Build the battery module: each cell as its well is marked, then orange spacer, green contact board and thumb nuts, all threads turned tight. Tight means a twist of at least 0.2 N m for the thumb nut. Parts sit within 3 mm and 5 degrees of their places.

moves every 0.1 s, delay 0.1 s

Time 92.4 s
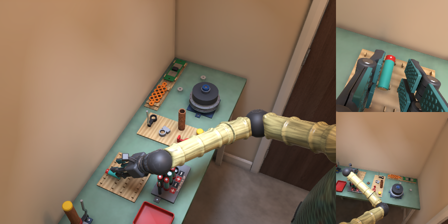C550 R453779413432566531542500591031e593765456

hold
hold
hold
R499503500
R497506501
R494510503
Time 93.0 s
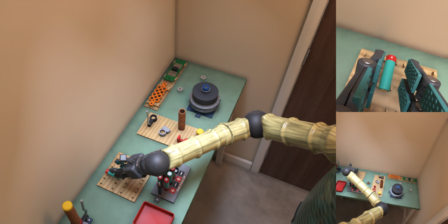C550 R452781413433567532543500590031e592765455

R492514504
R491517504
R491516503
R493513503
R495510502e499505495
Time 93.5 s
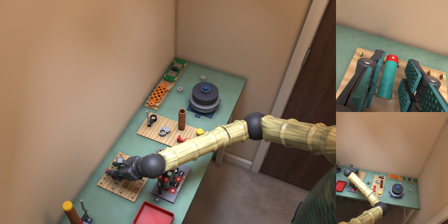C550 R448788415433567532543500590031e591766454

R498506501
R499502500
R500500501500501500500
hold
R500500500
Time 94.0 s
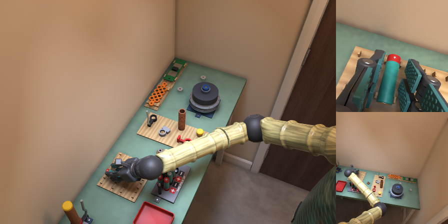C550 R447791415433567532543500590031e591768452

R500500500500500500480
hold
hold
hold
hold
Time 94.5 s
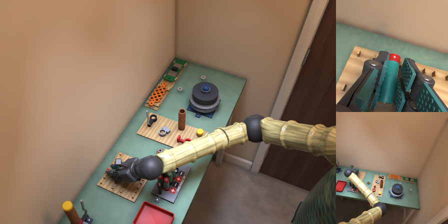C550 R447791415433567532543500590020e591768452

hold
R500494499
R500488499
R502481500502498500500
R504478500504496500500
R508478501507493499500
